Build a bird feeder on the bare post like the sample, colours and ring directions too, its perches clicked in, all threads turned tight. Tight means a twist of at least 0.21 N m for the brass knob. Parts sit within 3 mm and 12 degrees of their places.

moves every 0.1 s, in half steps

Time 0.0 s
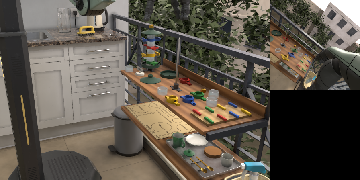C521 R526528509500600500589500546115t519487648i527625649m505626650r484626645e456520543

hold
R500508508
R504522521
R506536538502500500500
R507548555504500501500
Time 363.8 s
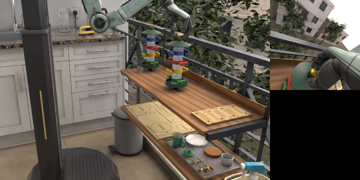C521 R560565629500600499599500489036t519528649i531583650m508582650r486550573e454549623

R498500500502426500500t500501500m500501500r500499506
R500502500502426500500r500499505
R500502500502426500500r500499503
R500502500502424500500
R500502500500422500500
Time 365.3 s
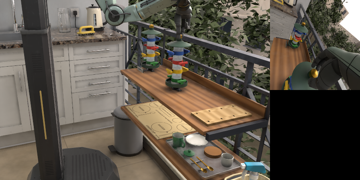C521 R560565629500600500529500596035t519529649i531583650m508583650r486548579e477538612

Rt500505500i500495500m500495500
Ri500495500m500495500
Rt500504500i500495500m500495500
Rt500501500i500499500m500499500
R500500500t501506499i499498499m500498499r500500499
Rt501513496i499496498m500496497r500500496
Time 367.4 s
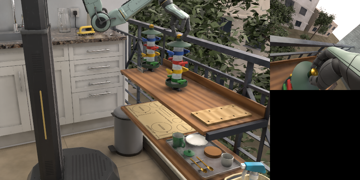C521 R559566629500600501588500452020t519536648i531575649m507575649r486552567e456548626

R502498500498578502500
R502498500498584502500
R502498500498580502500
R500498500498550502500
hold
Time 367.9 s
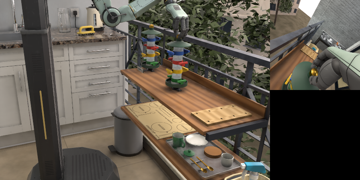C521 R560566629500600499539499408020t518536648i531575649m507575649r486552567e468543633

R500496498
hold
Rt503513497i499494498m500495498
R500498498t501504499i500498499m500498499
R500498498502494500500t499500500i500501500m500501500
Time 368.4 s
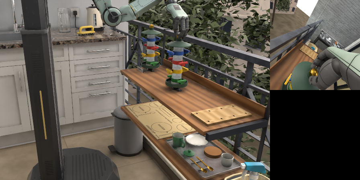C521 R560566629500600499539500408021t519535648i531575649m507575649r486552567e468542633

R500498498502462500500t500499500
R500500500500430500500i500501500m500501500
R498500500500418500500t500500499i500501500m500501500
R498500500500420500500t499499499i500503500m500503500
R498500500502422498500t499497499i500504500m500504500
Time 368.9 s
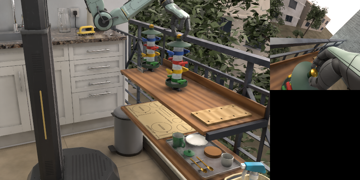C521 R560565629499600499587500451027t519532648i531578649m507578649r486552567e458547627

R500502500502424498500t499497500
R500502500500426500500t500498500i500503500m500503500r500499503
R498502500500426500500t501499501r500498506
R498500500502426500500i500502501m501502501r500499506
R500500500502426500500r500499507
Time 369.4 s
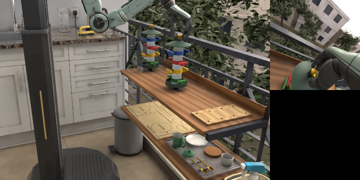C521 R559565629500600499598501520034t519529648i531582650m508582650r486550573e455549621

R500500500502426500500m501501500r500499506
R500502500502424500500r500498505
R500502500502422500500r500499503
R500502500502420502500
R500500500502416502500
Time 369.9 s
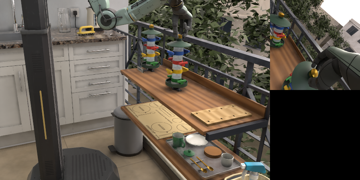C521 R560565629500600499559500581035t519529649i531583650m508583650r487549579e466544614

R500500500502416502500
R500500498502444502500
hold
hold
R496498501500500500500
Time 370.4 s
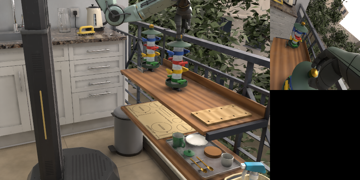C521 R560565629500600500529500596035t519529649i531583650m508583650r487549579e477538612

hold
Rt500501500i500497500m500499500
Rt500505500i500494500m500495500
Ri500494500
Rt500505500m500495500
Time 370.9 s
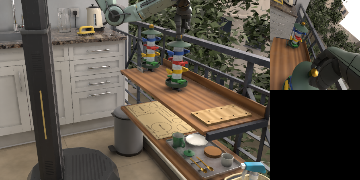C521 R560565629500600500529500596026t519533649i531577650m508579650r487549579e477538612

Rt500501500m500499500
Rt501506499i499496499m500498499r500500499
Rt502513497i499493498m499495498r500500496
Rt502518495i498491497m499492497
R500500500500504500500r500500496
R500500502500534500500t502518494i499490497m500492497r500500497
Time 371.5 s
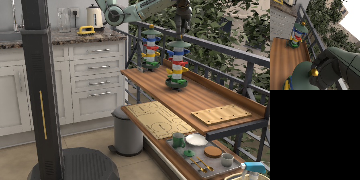C521 R560566629500600500530500595021t519536648i530575650m508576649r487549575e476539612

R502498502500570500500t502518495r500500497
R500498502500584500500r500501497
R500498500498582500500r500501497
R500498500498580500500t502516496i498492498m500493498r500501497
R500498502498578498500t502514496i498493498m500494498r500501497
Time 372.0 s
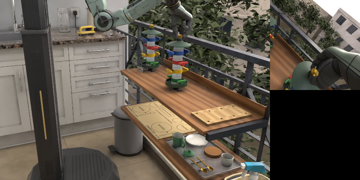C521 R560566629499600500586501552020t519536648i531574650m508576649r487550570e460547617

R500498500498576498500t502513497i498494499m500495499
R500498500500574500500t502510498i499495499m500496499r500501498
R500500500500574500500t502508498i499496499m500497499r500501499
R502500500498574500500t501506499m500497499
R502500500498574500500t501505499i499497499m500498499r500500501
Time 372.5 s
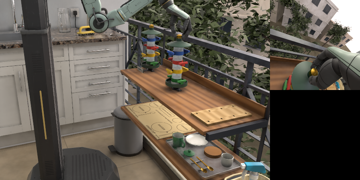C521 R560565629500600501598500482022t519535649i531574650m508576650r486551568e454549623

R500500500498574500500t501504499i499498499m500499500r500499502
R500500500498574500500t501503499r500499503
R500500500500576502500m500499500r500499504
R500500500500580502500t501506498m500498499
R500500500498582502500t501510498i499495499m500496499r500500501
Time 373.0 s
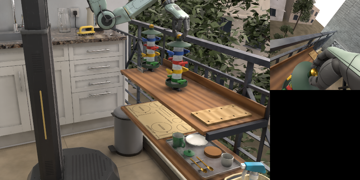C521 R560566629500600500561500421023t519534648i531575650m508577650r487550572e462545630

R500498500498560500500t502515496i499493498m499494497r500500498
Rt502519495i499490497m499492497r500501497
R500498498500504500500t503517495i499491497m499493497r500501497
Rt503516496i499492498r500501498
Rt502514496i498493498m500495498
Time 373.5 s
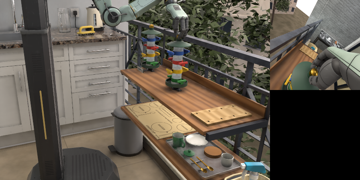C521 R559566629500600499538499407020t519536648i531574650m507575649r486551569e468542633

Rt501506498i499497499m500498499
R500498500502498500500t499500500i500500499m500501500r500500501
R500498500502472500500i500501500
R500498500500436500500t500499500m500501500
R498500500500418500500i500501500m500501500
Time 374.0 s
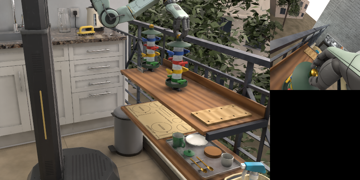C521 R560565629500600500558500419024t519533649i531576650m507577649r486551569e463545631

R496500499500418500500t500499500i500502500m500502500
R498500498500420500500t500496500i500506500m500506500r500499502
R500502498502422500500t500495500i500507500r500498505
R500502500502424500500t501497500m501503501r500499506
R500500500502426498500i500502500r500499506
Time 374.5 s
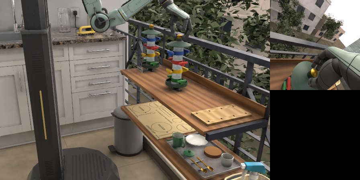C521 R560566629499600499598501481035t519529649i531583650m508583649r487550574e454549623

R500500500502426498500m501500500r500499505
R498500500502426500500
R500500500502426500500r500499502
R500502500502424500500
R500502500502422500500r500500501
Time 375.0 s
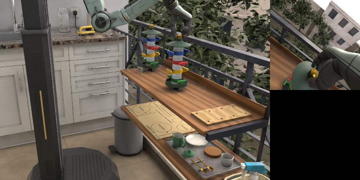C521 R560565629500600499586501550035t519529649i531583650m509583649r487548579e460547617

R500500500502420500500
R500500500502416500500
R500500500500414502500
R500498500500438502500
R500498500502474502500
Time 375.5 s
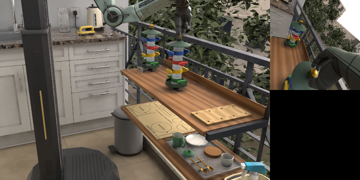C521 R560565629500600499532501595035t519529649i531583650m509583649r487548580e476539612

hold
hold
hold
hold
Rt500502500i500498500m500498500
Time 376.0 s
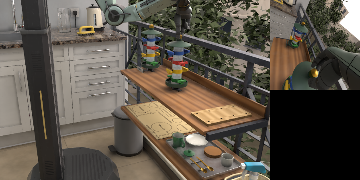C521 R560565629500600500529500596035t519529649i531583650m509583649r487548580e477538612

Rt500505500i500495500m500496500
Rm500496500
Rt500504500i500495500m500496500
Rt500501500i499499500m499500500
Rt500504499i499498499m500499499r500500499
Rt501511497i499496498m500496498r500500496
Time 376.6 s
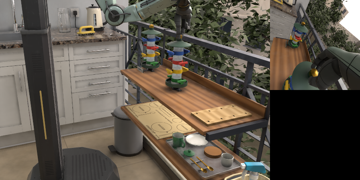C521 R560565629500600500529500596025t520534649i530577650m508578649r487548580e477538612

Rt502518495i499492498m500492497
R500500502500512500500r500500496
R500500502500546500500i499493498m499493498r500500497
R500498502500574500500t501517495i499493498m499493498r500500497
R500498502498584498500r500501497
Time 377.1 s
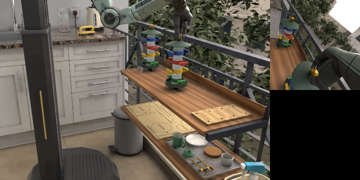C521 R559566629499600500558501582021t519536648i530575649m508576649r487549574e469543613

R500500502498582498500r500501497
R502498502500578498500
R502498500500576500500t503517495r500501497
R502498500498574500500
R502498500498574500500
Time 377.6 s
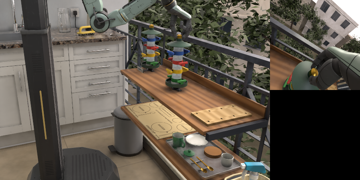C521 R559566629499600500598501521021t519536648i530575649m507576649r487550569e455548620

R502498500498574500500r500501498
R502498500498574500500
R502498500498574500500
R502498500498576500500
R502498500498578500500
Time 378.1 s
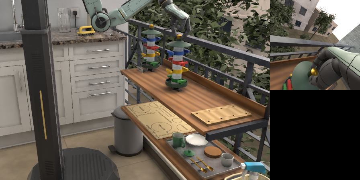C521 R559566629500600500588500452021t519536648i530575649m507576649r486551567e456548626

R502498500498582502500
R502498498500584502500
R500498498500576502500
R500498498498546502500
hold
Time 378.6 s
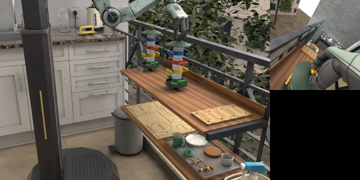C521 R560566629500600500539500408021t519536648i530575649m507576649r486551567e468543633

hold
Rt503516496
R500498498t501508498i499497499m500497499
R500498498500494500500t499500500i499500500m500501500
R500500498502462500500i500501500
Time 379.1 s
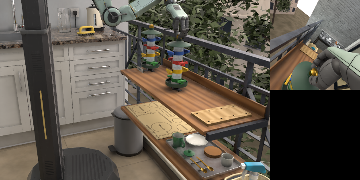C521 R560566629500600499540499408022t519535648i530576649m507576649r486551567e468543633

R500500498502428500500t500500499m500501500
R498500498500418500500t500500499i501501500m500501500
R497500497500418500500t500500499i500502500m500502500
R498500500500420500500t500497500i500504500m500504500
R500500500500422500500i500504500m500503500
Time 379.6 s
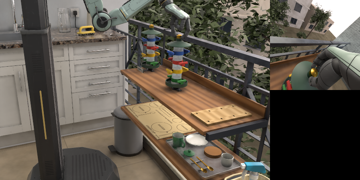C521 R559565629499600500591500458028t519532648i531579649m507579649r486551567e456548626

R500502500500424500500i500502500
R500502500502426500500i500501500m500501500r500498505
R500500500502426498500t500499501i500501501m500502501r500499506
R500500500502426498500m501502501r500499506
R500500500502426500500i500501500r500499507
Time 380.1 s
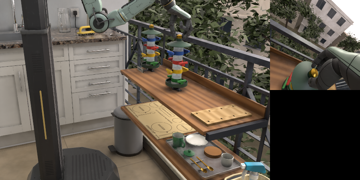C521 R560566629500600499596500527034t519530649i531582650m508583650r487550573e456548619

R500500498502424500500i500501500r500499506
R500500498500422500500
R500500500500418502500r500500502
R500500500502414502500
R500500500502418502500
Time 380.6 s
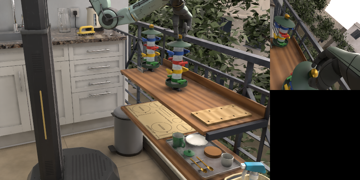C521 R560566629500600499551501586035t519529649i531583650m508583650r487549579e470542613

R500500498502448500500
R500498500
hold
hold
hold
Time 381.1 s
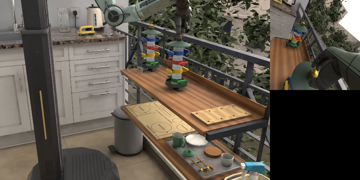C521 R559565629500600500530500595035t519529649i531583650m508583650r487549579e476539612

hold
Rt500504500i500496500m500496500
Rt500506500i500494500m500495500
Ri500494500m500495500
Rt501502499i500498499m500499499
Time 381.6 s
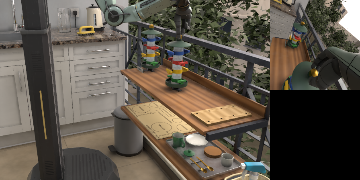C521 R560565629500600500531500595026t519533649i531578650m508578650r487549579e476539612

Rt501508498i499498499m500498499r500500498
Rt502514496i499495498m499495498r500500496
R500500500500520500500t501509498i500497499m500497499
R500500502500556500500t501510498i500497499m500497499r500500497
R500500502500580500500t501511497i499496499m500496498r500500497
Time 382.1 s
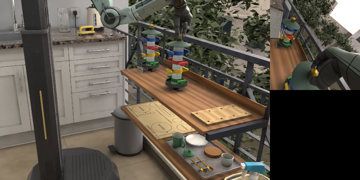C521 R560566629500600500556500583022t519536648i531576649m508577649r487549575e471542613

R500498502500582500500t501513497i499495499m500495498r500500497
R502500502498580500500t502514496i499494499m500494498r500501497
R502500502498578500500t502516495i499493498r500501497
R502498502498576498500t502518495i499492498m499492498r500501497
R502498500498574498500r500501497
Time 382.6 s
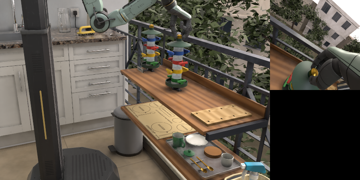C521 R559566629499600500597501523021t519536648i531575649m508576649r487550570e456548619

R502498500500574500500r500501497
R502500500500574500500
R502498500498574500500
R502498500498574500500
R502498500498576500500
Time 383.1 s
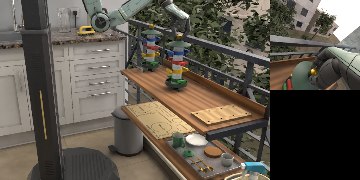C521 R559566629500600501589500454020t519536648i531575649m507576649r487551568e455548625

R502498500498578500500
R502498498498582502500
R502498498500584502500t503516495r500501500
R502498498500570502500
R500498498498536502500
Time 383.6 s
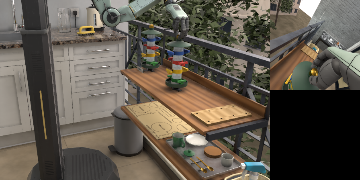C521 R560566629500600500539500408020t518536648i531575649m507576649r487552567e467543633

hold
hold
R500498498t502514496i499494498m500495498
R500498498502492500500t501505499i499498499m500498499
R500500498502462500500t499500500i500501500m500501500
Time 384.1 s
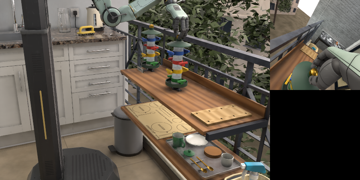C521 R560566629500600500544500410022t519535648i531576649m507576649r487552567e468543633

R500500498500430500500t500499500
R500500498500418500500i500501500m500501500
R498500498500418500500t499500500i500501500m500501500
R498500500500420500500t499499500i500503500m500503500
R500502500500424500500t499496499i500506500m500505500r500499503
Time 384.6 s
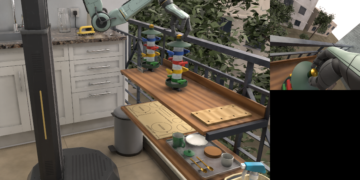C521 R560566629499600499593500464027t519532649i531578650m507579649r487552568e456548626

R500502500502426500500t500496500r500497507
R500500500502426500500m501503500r500497508
R500500500502426500500r500498507
R500500500502428500500t501500500r500500505
R500500498502428500500
